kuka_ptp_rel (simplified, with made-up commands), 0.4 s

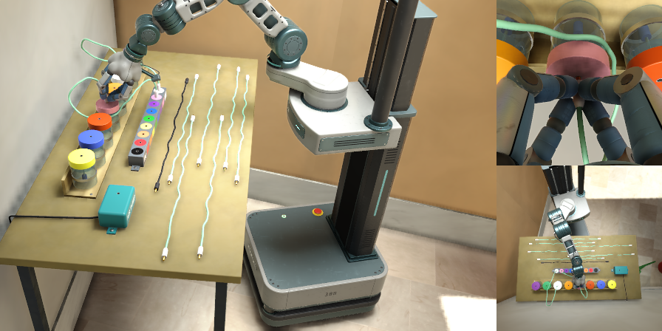R joints 46 -53 36 86 11 28 -33, 746 -104 136, 49 -11 -86, 75 55 36, 13, tips 0 -15 156, 12 0 155, 0 18 157, -18 0 157. Torso joints 581. Base. Camera 729 1456 1049, -22 -76 -61, -97 23 6

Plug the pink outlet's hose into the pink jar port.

PTP_REL {A1 0.19, A2 -0.26, A3 0.74, A4 0.80, A5 0.19, A6 -1.59, A7 0.06}
GRIP(0.0)
SET_thumb({thumb_x 0.0, thumb_y 16.5, thumb_z -11.2})
SET_index({index_x -22.7, index_y 0.0, index_z -19.8})
SET_middle({middle_x 0.0, middle_y -24.0, middle_z -21.5})
SET_ring({ring_x 23.9, ring_y 0.0, ring_z -21.3})
